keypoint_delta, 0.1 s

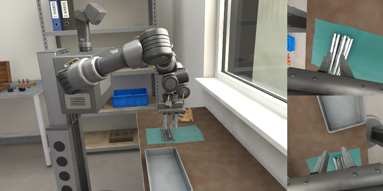R 101 452 998, 0 100 0, -100 0 -3, 37. L 104 529 1175, -39 92 -1, 92 39 4, 24. Base. Camera 581, -1 29 96, 100 5 0

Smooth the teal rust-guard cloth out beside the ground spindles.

R466528531488500500513500500 L451494516531506502527517501 B500500500
